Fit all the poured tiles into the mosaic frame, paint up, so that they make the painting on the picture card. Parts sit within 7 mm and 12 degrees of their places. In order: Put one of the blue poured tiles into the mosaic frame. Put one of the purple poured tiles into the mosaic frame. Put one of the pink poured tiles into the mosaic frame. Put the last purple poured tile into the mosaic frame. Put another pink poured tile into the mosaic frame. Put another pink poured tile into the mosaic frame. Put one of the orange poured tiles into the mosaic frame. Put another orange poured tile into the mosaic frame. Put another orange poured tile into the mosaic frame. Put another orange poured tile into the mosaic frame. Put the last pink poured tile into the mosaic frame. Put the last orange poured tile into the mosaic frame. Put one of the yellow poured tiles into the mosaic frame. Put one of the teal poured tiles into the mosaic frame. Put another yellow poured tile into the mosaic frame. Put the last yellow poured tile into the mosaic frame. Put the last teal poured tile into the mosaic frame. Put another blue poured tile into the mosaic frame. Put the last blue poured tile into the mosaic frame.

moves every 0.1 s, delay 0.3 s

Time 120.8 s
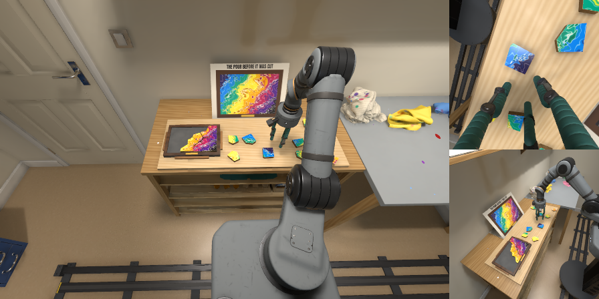C554 R575677392500600500417500555052e567559353

R557500484499533499500
R557500483500533499500
R558501483500534499500
R555502485500532499500
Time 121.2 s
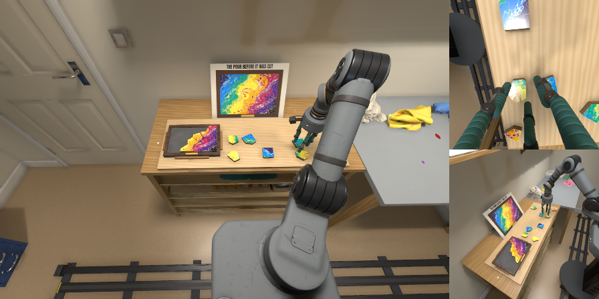C554 R601677385499600500456500590052e583560348

R547505487500528499500
R537509490500522499500
R526512493500515499500
R514511496500508499500
